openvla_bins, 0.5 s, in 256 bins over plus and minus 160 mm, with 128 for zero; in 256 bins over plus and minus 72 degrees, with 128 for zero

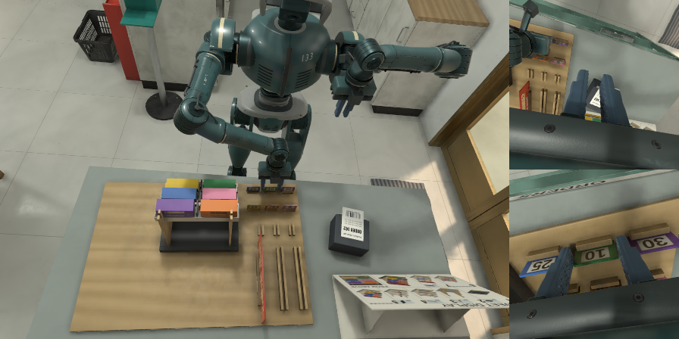R 61 63 1215, -8 61 79, 100 1 9, 52. L 263 -173 975, -9 53 84, 99 1 11, 16. Base. Camera 1086, 9 -54 -84

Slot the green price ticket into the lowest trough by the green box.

129 122 120 128 128 128 90 128 128 128 128 128 128 36 128 128 128
